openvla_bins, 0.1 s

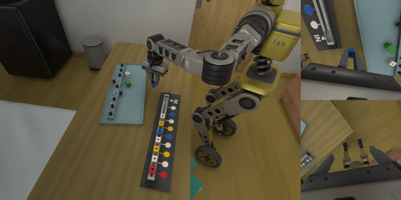R 283 -517 952, -1 68 73, 59 -59 56, 110. L 19 -85 867, -2 69 73, -86 -39 34, 17. Base. Camera 641, 1 -68 -73

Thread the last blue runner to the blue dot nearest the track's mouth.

128 128 128 128 128 128 255 138 136 121 128 120 120 0 128 128 128
